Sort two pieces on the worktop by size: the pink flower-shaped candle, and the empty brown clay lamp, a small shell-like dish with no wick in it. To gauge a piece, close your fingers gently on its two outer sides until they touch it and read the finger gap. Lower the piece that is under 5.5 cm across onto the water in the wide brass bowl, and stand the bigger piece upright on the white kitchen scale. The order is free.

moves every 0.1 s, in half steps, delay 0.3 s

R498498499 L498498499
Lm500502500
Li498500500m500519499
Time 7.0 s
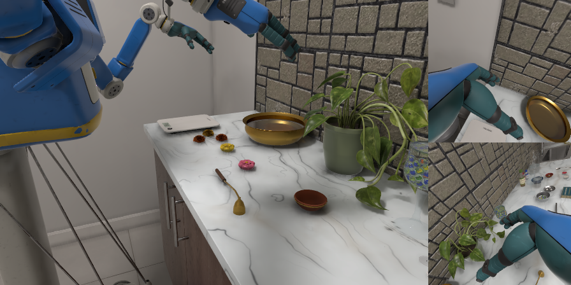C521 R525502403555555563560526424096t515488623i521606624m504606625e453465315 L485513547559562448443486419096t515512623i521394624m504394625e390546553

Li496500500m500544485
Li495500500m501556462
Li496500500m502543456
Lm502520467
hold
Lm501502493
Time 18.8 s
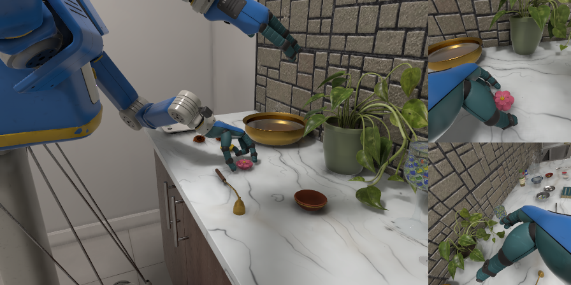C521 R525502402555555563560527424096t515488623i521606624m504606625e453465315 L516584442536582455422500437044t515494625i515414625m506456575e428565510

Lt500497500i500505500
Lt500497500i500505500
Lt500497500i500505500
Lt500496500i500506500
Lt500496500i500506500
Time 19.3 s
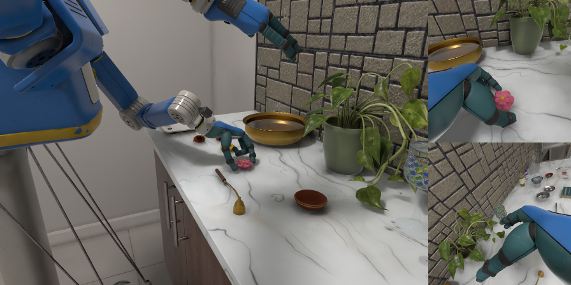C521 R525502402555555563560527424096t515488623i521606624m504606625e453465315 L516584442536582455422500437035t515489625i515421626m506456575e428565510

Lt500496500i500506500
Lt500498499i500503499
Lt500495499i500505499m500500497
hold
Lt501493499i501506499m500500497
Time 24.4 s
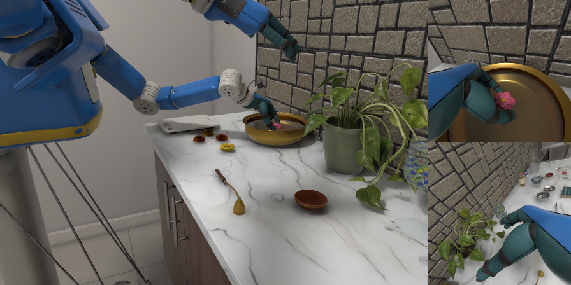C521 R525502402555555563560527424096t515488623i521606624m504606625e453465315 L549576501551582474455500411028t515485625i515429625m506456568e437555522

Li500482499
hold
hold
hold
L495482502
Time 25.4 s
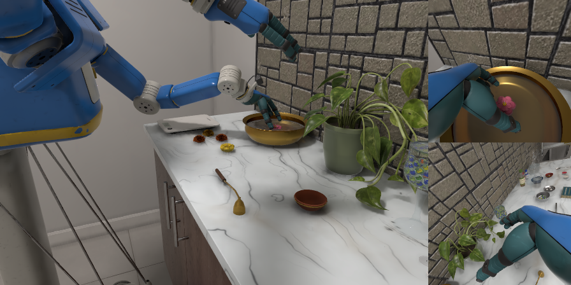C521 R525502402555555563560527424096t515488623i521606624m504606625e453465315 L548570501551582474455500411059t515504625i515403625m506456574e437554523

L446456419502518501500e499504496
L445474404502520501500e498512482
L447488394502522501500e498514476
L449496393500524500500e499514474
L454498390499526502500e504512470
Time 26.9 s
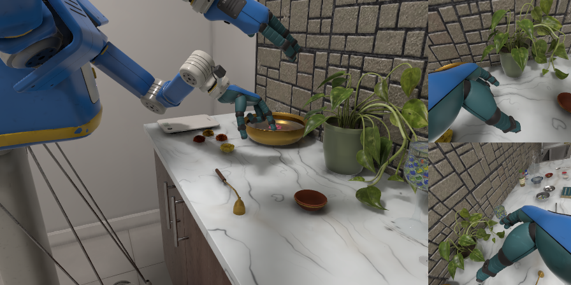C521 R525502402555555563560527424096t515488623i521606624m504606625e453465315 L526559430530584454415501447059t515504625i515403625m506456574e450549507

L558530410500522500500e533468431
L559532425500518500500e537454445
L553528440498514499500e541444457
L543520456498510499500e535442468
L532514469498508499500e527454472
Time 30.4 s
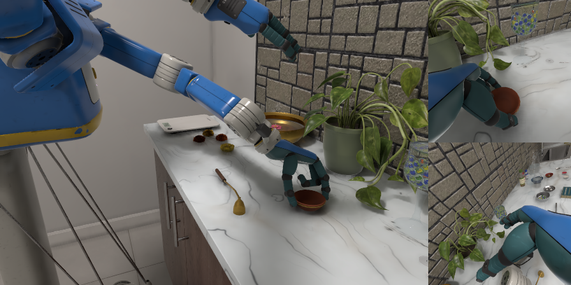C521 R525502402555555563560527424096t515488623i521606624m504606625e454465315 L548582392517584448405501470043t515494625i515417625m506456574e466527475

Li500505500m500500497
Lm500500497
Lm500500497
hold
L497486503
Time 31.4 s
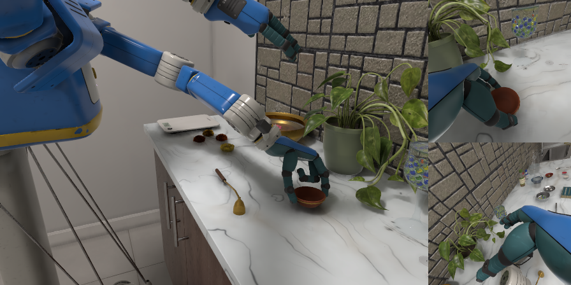C521 R525502402555555563560527424096t515488623i521606624m504606625e454465315 L548579392517584449405501469042t515494624i515418625m506456568e467525477

L451452589500478500500
L444470603499476502500e491508597
L442486609500474500500e485508595
L441496613500472500500e479514588
L439500612500468500500e473518582
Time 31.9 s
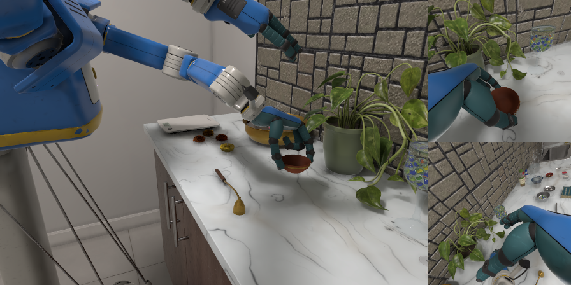C521 R525502402555555563560527424096t515488623i521606624m504606625e454465315 L541565406523584451409501459042t515494624i515418625m506456568e470521493

L439500610499468502500e469518576
L437498609501468503500e466516571
L439500610501466503500e463516567
L439500610502464501500e462514565
L442500609500464500500e459512562
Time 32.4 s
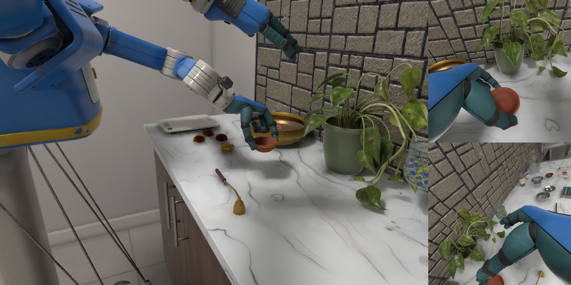C521 R525502402555555563560527424096t515488623i521606624m504606625e453465315 L526564435535584458423501436042t515494624i515418625m506456568e462525518

L439500610500464500500e455512560
L440500608500464500500e451512559
L440500608502464501500e450510556
L442500609501464503500e448506556
L442500609501464503500e444504556
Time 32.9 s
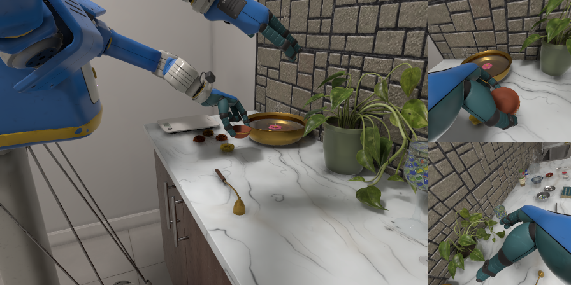C521 R525502402555555563560527424096t515488623i521606624m504606625e453465315 L513564459545584469442501418042t515494624i515418625m506456568e454528531

L441500611500464500500e437500556
L441498611500464500500e434498555
L444500609500464500500e432492554
L446500610502464501500e431488552
L446500610502466501500e425482550
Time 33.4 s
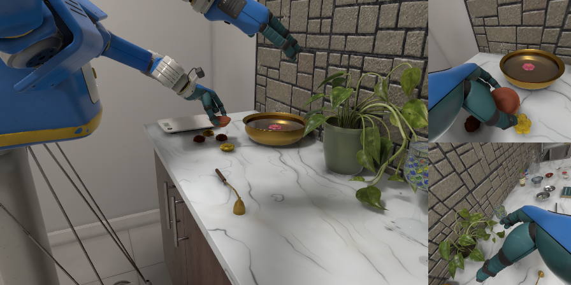C521 R525502402555555563560527424096t515488623i521606624m504606625e453465315 L500564486552584483468500405042t515494624i515418625m506456568e440529545

L448498611502468501500e421476548
L448498611500468500500e417468547
L446502608500470500500e417462542
L444508603500472500500e414460537
L447512596502476501500e419460530
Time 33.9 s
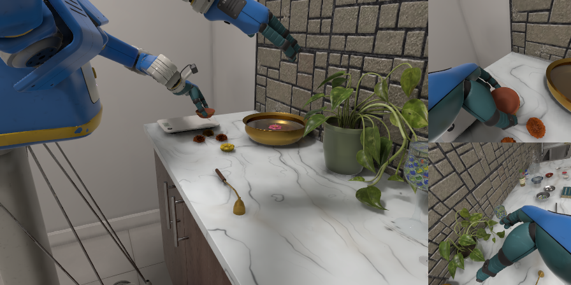C521 R525502403555555563560527424096t515488623i521606624m504606625e453465315 L487564513554584498496501400042t515494624i515418625m506456568e422525558

L449518582502480501500e431462522
L457520565500484500500
L465522549500488500500
L478516532500492500500
hold
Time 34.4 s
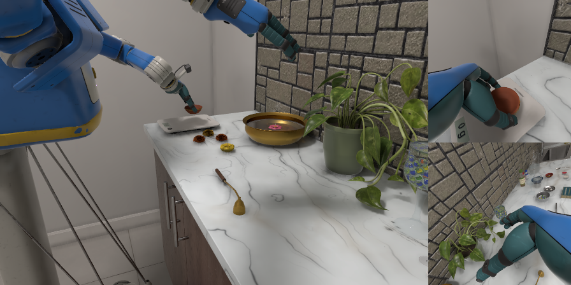C521 R525502403555555563560527424096t515488623i521606624m504606625e453465315 L475567536553584510516501401042t515494624i515418625m506456568e402516567

hold
hold
hold
hold
hold
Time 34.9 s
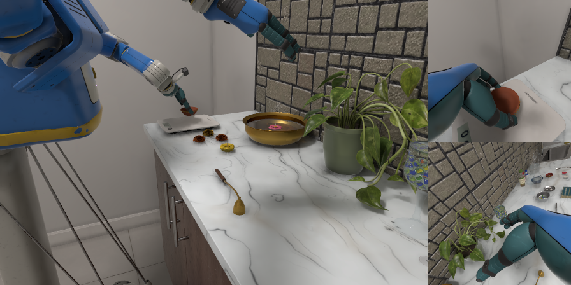C521 R525502403555555563560527424096t515488623i521606624m504606625e453465315 L471570542553584512521501402042t515494624i515418625m506456568e396513568

L497498497
hold
hold
hold
L498508499
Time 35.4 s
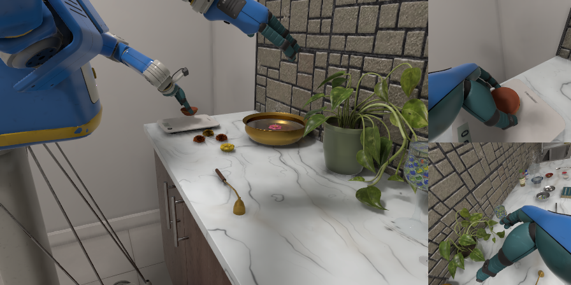C521 R525502403555555563560527424096t515488623i521606624m504606625e453465315 L471570542553584512521501402042t515494624i515418625m506456568e396513568

L498520499
L498528499
L498526499e496524494
L498522499e492528493
L498516499e492526493
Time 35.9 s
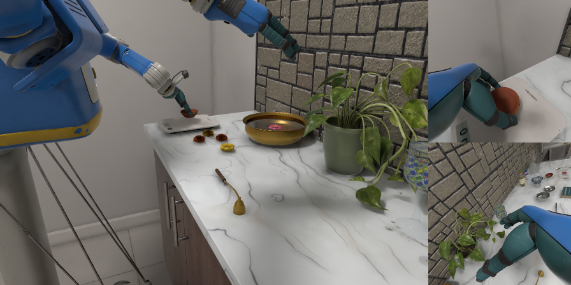C521 R525502403555555563560527424096t515488623i521606624m504606625e453465315 L471573542553584512521501402042t515494624i515418625m506456568e396514568

hold
hold
hold
Lt499498500i500502500
Lt501500500i500501500e497508497
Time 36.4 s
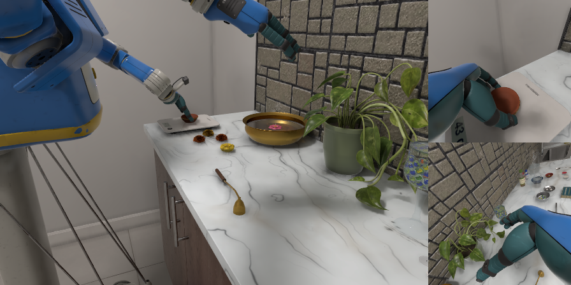C521 R525502403555555563560527424096t515488623i521606624m504606625e453465315 L471578542553584512521501402042t515494624i515418625m506456568e394519566

Lt500502500i500498500
Lt500504500i500496500
Lt500511500i500486500m500500502
Lt500517498i500481499m500500504
Lm500500505
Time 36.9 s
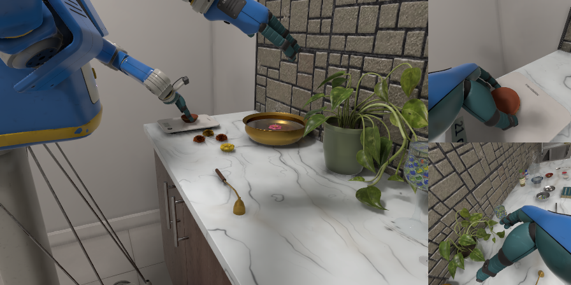C521 R525502403555555563560527424096t515488623i521606624m504606625e453465315 L471578542553584512521501402044t515495624i515416625m506456568e394520566

Lt500508499i501490498m500500504
Lm500500503
hold
hold
hold
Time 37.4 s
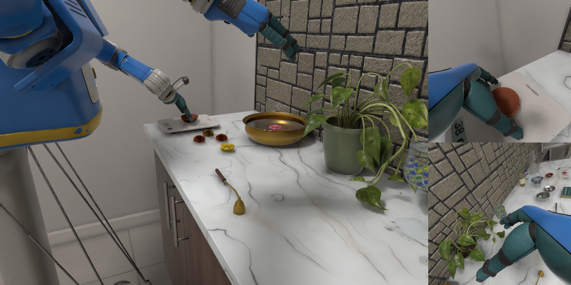C521 R525502403555555563560527424096t515488623i521606624m504606625e453465315 L471578542553584512521501402072t515513623i515396624m506457573e394520566

hold
L498496499e493512495
L496488499
L494476498
L501460503
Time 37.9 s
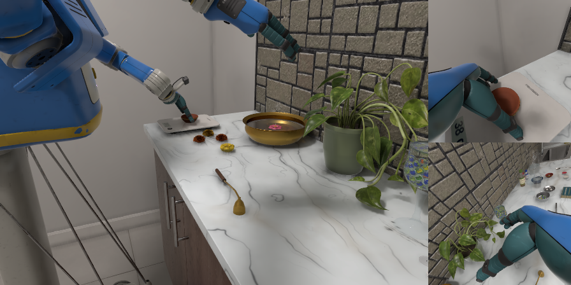C521 R525502403555555563560527424096t515488623i521606624m504606625e453465315 L471578542553584512521501402072t515513623i515394624m506457574e393521566

L516448510
L532440524
L543434541
L539430558
L519428573
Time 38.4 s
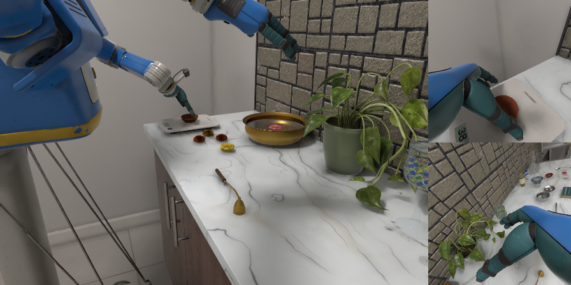C521 R525502403555555563560527424096t515488623i521606624m504606625e453465315 L474569544553584512521501402072t515513623i516394624m506457574e394517567

L496432577e458408510
L478442573
L474456561
L476468549
L485478531
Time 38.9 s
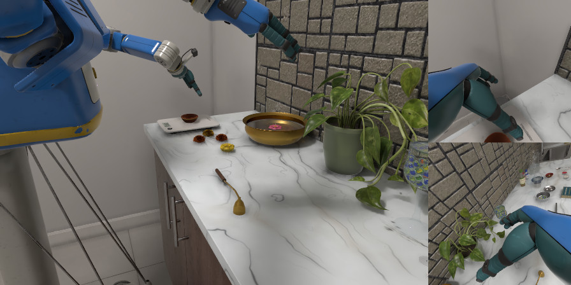C521 R525502403555555563560527424096t515488623i521606624m504606625e453465315 L478554558553584512521501402072t515513623i516394624m506457574e390504569

hold
L497494503
hold
hold
hold
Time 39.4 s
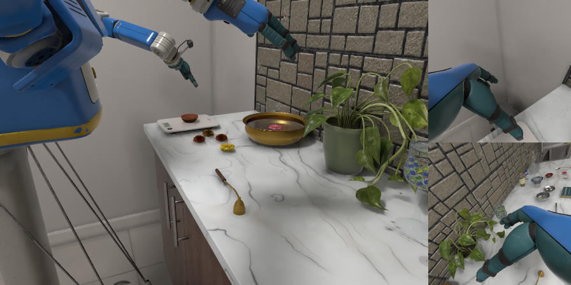C521 R525502403555555563560527424096t515488623i521606624m504606625e453465315 L475549567553584512521501402072t515513623i516394624m506457574e381489569

hold
hold
hold
hold
hold
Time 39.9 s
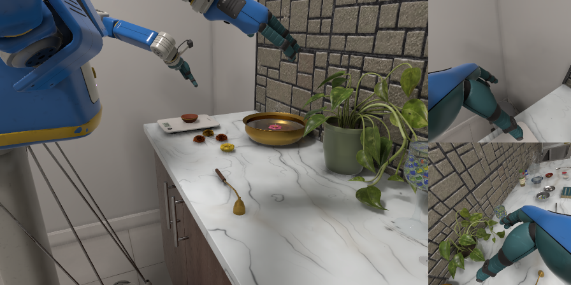C521 R525502403555555563560527424096t515488623i521606624m504606625e453465315 L475549567553584512521501402072t515513623i516394624m506457574e381489569

hold
hold
hold
hold
hold
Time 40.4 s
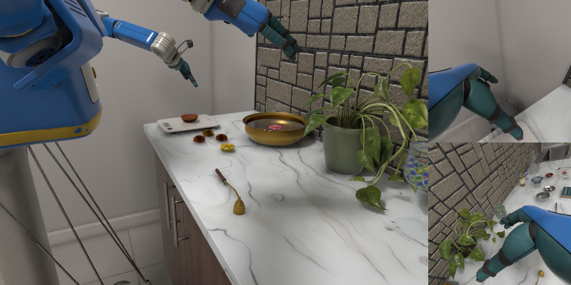C521 R525502403555555563560527424096t515488623i521606624m504606625e453465315 L475549567553584512521501402072t515513623i516394624m506457574e381489569

hold
hold
hold
hold
hold
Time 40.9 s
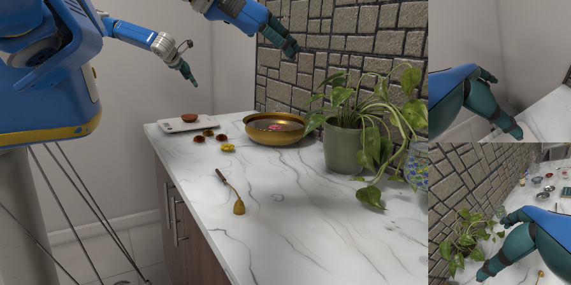C521 R525502403555555563560527424096t515488623i521606624m504606625e453465315 L475549567553584512521501402072t515513623i516394624m506457574e381489569

done
